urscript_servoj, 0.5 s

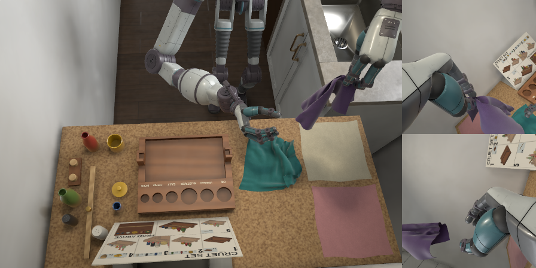R joints 53 30 -36 115 129 17 16, 751 -12 254, 29 80 52, 94 -33 -1, 41, tips 22 27 153, 29 88 155, 6 90 154. L joints 153 39 -89 88 90 -74 36, 787 103 567, 19 -5 -98, -93 30 -20, 0, tips 22 -43 153, 31 -60 154, 6 -58 153. Torso joints 437. Base. Camera 1215 -303 1214, -40 4 -91, 3 100 3
servoj([0.9261, 0.5171, -0.6339, 2.0042, 2.2527, 0.2996, 0.2834]) # right
rq_move(167) # right
set_thumb([0.022, 0.027, 0.153]) # right
set_index([0.029, 0.088, 0.155]) # right
set_middle([0.006, 0.090, 0.154]) # right
servoj([2.6688, 0.6746, -1.5467, 1.5374, 1.5662, -1.2957, 0.6283]) # left
rq_move(255) # left
set_thumb([0.022, -0.043, 0.153]) # left
set_index([0.031, -0.060, 0.154]) # left
set_middle([0.006, -0.058, 0.153]) # left
set_torso([0.437])
set_base([0.000, 0.000, 0.0000])

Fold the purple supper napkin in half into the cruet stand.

servoj([0.8066, 0.1990, -0.4781, 1.9688, 2.0773, 0.1170, 0.3141]) # right
rq_move(177) # right
set_thumb([0.022, 0.030, 0.152]) # right
set_index([0.029, 0.086, 0.154]) # right
set_middle([0.006, 0.088, 0.154]) # right
servoj([2.6681, 0.6743, -1.5472, 1.5382, 1.5657, -1.2951, 0.6293]) # left
set_thumb([0.022, -0.054, 0.149]) # left
set_index([0.029, -0.051, 0.150]) # left
set_middle([0.006, -0.056, 0.152]) # left
